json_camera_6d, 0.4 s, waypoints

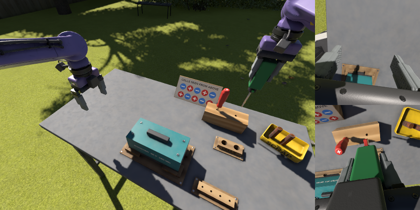R 369 -106 502, -1 71 70, 90 31 -30, 46. L -257 -26 571, 0 70 71, 45 -63 63, 94. Base. Head 3 45. Camera 571, 0 -70 -71
{"right": {"position": [0.369, -0.106, 0.502], "rotation": [0.431, -0.630, 0.647, 0.902, 0.308, -0.302], "gripper": 0.046}, "left": {"position": [-0.257, -0.026, 0.571], "rotation": [-0.891, -0.323, 0.319, 0.454, -0.634, 0.626], "gripper": 0.094}, "base": [0.000, 0.000, 0.000], "head": [0.048, 0.793]}

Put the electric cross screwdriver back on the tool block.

{"right": {"position": [0.369, -0.077, 0.531], "rotation": [0.443, -0.627, 0.641, 0.896, 0.317, -0.310], "gripper": 0.036}, "left": {"position": [-0.257, -0.025, 0.570], "rotation": [-0.891, -0.323, 0.319, 0.454, -0.634, 0.626], "gripper": 0.094}, "base": [0.000, 0.000, 0.000], "head": [0.048, 0.793]}
